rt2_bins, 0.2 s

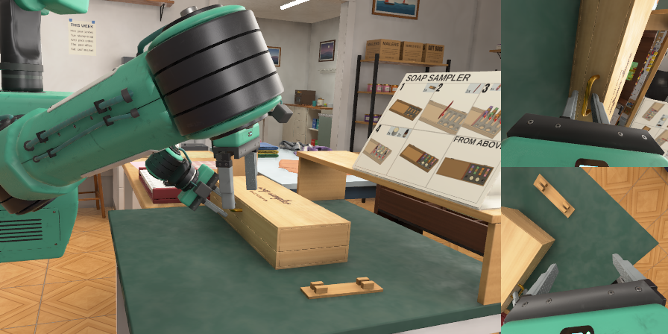R 424 -226 194, 11 1 -99, -65 -76 -8, 107. L 513 115 68, 80 -1 -60, 60 -1 80, 26. Base. Camera 154 -957 379, 36 92 -17, 93 -36 5

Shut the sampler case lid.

0 128 128 128 128 128 128 6 128 128 128 128 128 128 195 128 128 128
